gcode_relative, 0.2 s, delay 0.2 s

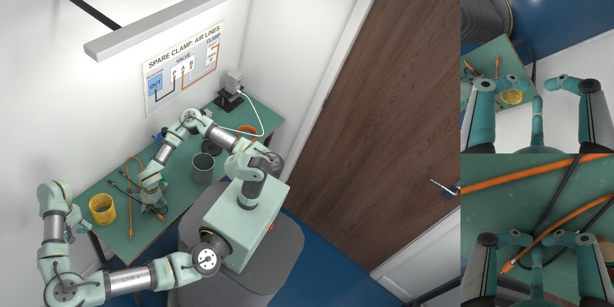R 428 13 802, 0 1 -100, 3 -100 -1, 17, tips 0 -17 131, 14 9 132, -14 8 133. L 474 341 1055, 0 0 -100, 0 100 0, 26, tips 0 21 133, 18 -10 132, -19 -10 133. Base. Camera -118 569 2188, 24 -58 -78, -83 -53 14

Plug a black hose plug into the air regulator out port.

T1 G91 G1 X-0.8 Y3.9 Z19.4 A0.2 B0.0 C-1.4 S27.3
T1 M100 (thumb) 0.0 -2.8 0.4
T1 M100 (index) 2.0 1.2 0.0
T1 M100 (middle) -2.0 1.5 0.2
T2 G91 G1 X0.3 Y-0.2 Z-0.1 A0.0 B0.0 C0.0 S26.6
M100 (base) -0.1 -0.2 0.0
